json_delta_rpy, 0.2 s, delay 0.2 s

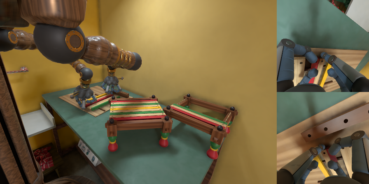R 732 177 30, 2 9 -100, -96 -29 -4, 18, tips 0 -3 180, 34 0 132, 0 34 132, -34 0 132. L 430 203 29, 3 36 -93, -81 55 19, 18, tips 0 3 180, 34 0 132, 0 -34 132, -34 0 132. Base. Camera -152 -633 517, 81 47 -37, 51 -86 3

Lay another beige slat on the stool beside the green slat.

{"right": {"position": {"x": 0.0, "y": 0.2, "z": 6.8}, "rotation": {"roll": -0.1, "pitch": 0.4, "yaw": -0.1}, "grip": 0.01, "thumb": {"thumb_x": 0.0, "thumb_y": -1.4, "thumb_z": 1.0}}, "left": {"position": {"x": 0.4, "y": -0.1, "z": 7.5}, "grip": 0.01, "thumb": {"thumb_x": 0.0, "thumb_y": -1.8, "thumb_z": 0.0}}}
